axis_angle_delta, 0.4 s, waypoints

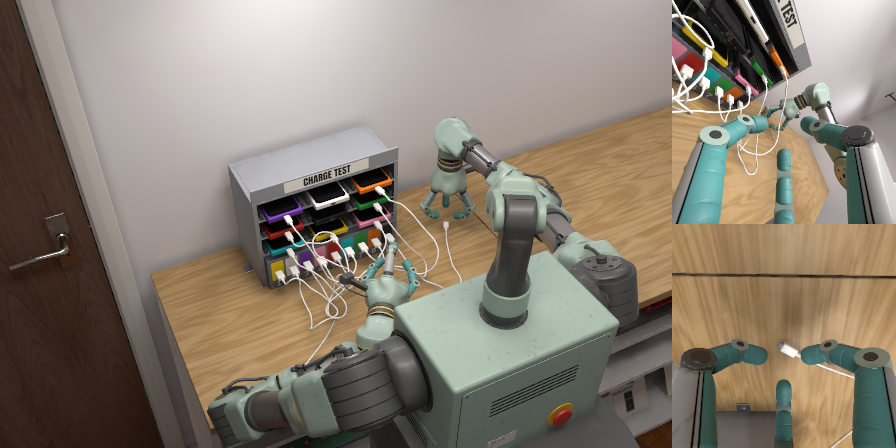R 650 -312 36, 0 0 -100, -87 49 0, 41, tips 0 -28 133, 25 14 133, -25 14 133. L 434 -46 181, 82 -58 -1, 1 0 100, 43, tips 0 30 146, 26 -15 147, -26 -15 147. Base. Camera -544 495 1253, 69 -30 -66, -42 -91 -3

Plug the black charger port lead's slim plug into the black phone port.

right position: 0.0 -0.1 -3.6; rotation: -0.06 -0.01 -1.00 0.8; gripper: 2.7; thumb: 0.0 0.6 0.0; index: -0.7 -0.4 0.0; middle: 0.6 -0.4 0.0
left position: 0.0 0.1 0.0; rotation: 0.51 0.64 -0.57 0.3; gripper: 4.4; thumb: 0.0 0.1 0.0; index: 0.0 0.0 0.0; middle: 0.0 0.0 0.0
base: 0.0 0.0 0.0
